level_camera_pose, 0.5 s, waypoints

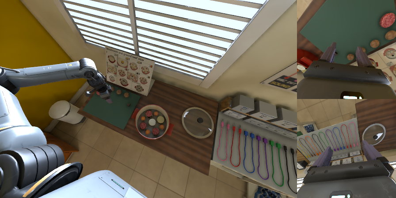R 552 363 -75, 0 100 0, -88 0 48, 94. L -285 646 327, 0 100 0, -34 0 94, 63. Base. Head 29 64. Camera 1559, 0 90 44, 100 0 0
R638591231500600500412500548094 L429662332500600500466500594063 B500500500 E500500

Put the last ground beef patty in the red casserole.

L397672356500600500466500594063
